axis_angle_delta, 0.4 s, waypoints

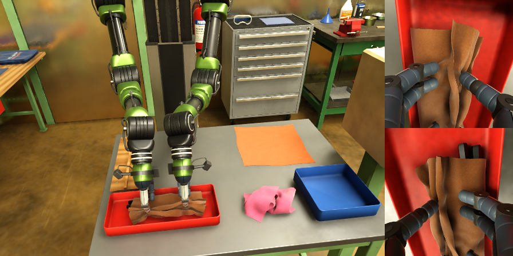R 744 -17 898, 4 0 -100, -99 -10 -4, 26, tips 0 -22 146, 12 21 147, -12 21 147. L 725 97 898, 4 0 -100, 99 11 4, 26, tips 0 22 145, 12 -21 146, -12 -21 146. Base. Camera 1353 162 1560, -84 -4 -54, -3 100 -4

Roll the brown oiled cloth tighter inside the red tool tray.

right position: 0.5 0.0 -1.6; rotation: 0.04 1.00 0.00 2.4; gripper: 2.6; thumb: 0.0 0.1 0.0; index: 0.0 -0.1 0.0; middle: 0.0 -0.1 0.0
left position: 0.4 0.1 -1.5; rotation: 0.06 1.00 0.00 2.1; gripper: 2.5; thumb: 0.0 -0.2 0.0; index: 0.0 0.1 0.0; middle: 0.0 0.1 0.0
base: 0.0 0.0 0.0
